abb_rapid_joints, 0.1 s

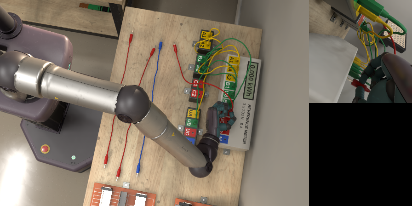R joints 1 83 -17 54 -82 -91 -41, 712 126 132, 70 69 -19, -70 71 -5, 0, tips 18 37 106, 19 56 108, 6 45 63, -10 43 56, -22 42 51. Torso joints 795. Base. Camera 540 -175 1435, -7 19 -98, 96 28 -2
MoveAbsJ [0.9,82.7,-17.4,53.7,-81.9,-91.5,-40.9], vmax, fine, tool0;
g_MoveTo 0.0;
Set_thumb [18.3,36.9,105.5];
Set_index [18.8,56.3,107.7];
Set_middle [6.3,45.1,62.6];
Set_ring [-10.0,42.9,55.6];
Set_little [-22.0,41.9,50.6];
Set_torso [794.9];
Set_base [0.0,0.0,0.0];

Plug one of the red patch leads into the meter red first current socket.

MoveAbsJ [1.0,83.5,-17.3,53.0,-81.8,-91.4,-40.7], vmax, fine, tool0;
g_MoveTo 0.1;
Set_thumb [21.3,60.9,88.5];
Set_index [24.6,31.3,85.8];
Set_middle [6.3,45.1,62.5];
Set_ring [-10.1,43.2,55.5];
Set_little [-21.6,41.9,50.5];
Set_base [-0.1,0.0,0.0];
